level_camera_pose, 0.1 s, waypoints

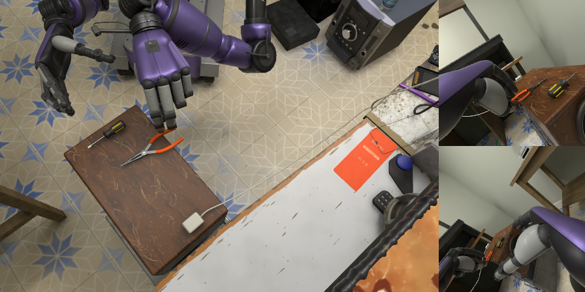R -379 847 547, 81 0 -58, -58 6 -81, 168, tips 26 -19 216, 37 182 218, 7 183 219, -22 184 213, -49 181 180. L -131 828 409, 15 82 -55, -31 57 76, 28, tips 26 -54 218, 41 -109 219, 11 -109 219, -17 -70 116, -37 -68 105. Camera 1509, 4 93 37, 100 -4 0
R405712387581500442442506419168t500500500i500500500m500500500r500500500l500500500 L467707352515582445469557576028t500500500i500500500m500500500r500500500l500500500

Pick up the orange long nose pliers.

R405711387581500442442506419168 L469708355526578442470563572028i500499500m500500501l501500500
